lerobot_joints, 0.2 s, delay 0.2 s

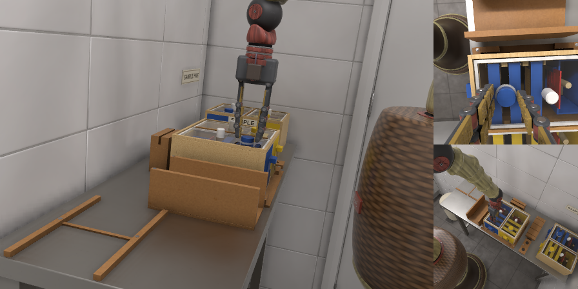R joints 27 13 37 106 2 25 -113, 441 -207 147, 0 1 -100, 99 -11 0, 38. Torso joints 388. Base. Camera 384 802 349, 13 -96 -24, -98 -15 11
{"j1.pos": 27.4, "j2.pos": 12.9, "j3.pos": 36.6, "j4.pos": 106.0, "j5.pos": 2.0, "j6.pos": 24.5, "j7.pos": -112.8, "grip.pos": 29, "t1.pos": 388.4, "forward.pos": 0.0, "left.pos": 0.0, "turn_left.pos": 0.0}

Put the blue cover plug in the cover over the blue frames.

{"j1.pos": 27.9, "j2.pos": 6.3, "j3.pos": 33.5, "j4.pos": 109.3, "j5.pos": 1.7, "j6.pos": 30.9, "j7.pos": -112.9, "grip.pos": 59, "t1.pos": 388.4, "forward.pos": 0.0, "left.pos": -0.1, "turn_left.pos": 0.0}
